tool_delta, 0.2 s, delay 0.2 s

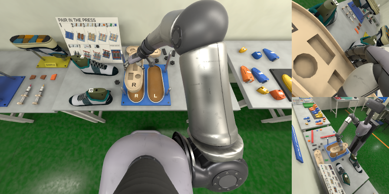R -70 473 392, -2 100 0, -100 -2 0, 81, tips 13 -17 100, 17 93 101, 4 91 105, -11 90 102. Base. Head 0 66. Camera 1443, 0 91 41, 100 0 0

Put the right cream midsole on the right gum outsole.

R499500605500499500500t497508502i500494502m500491501r500494502 B500500500 E500500
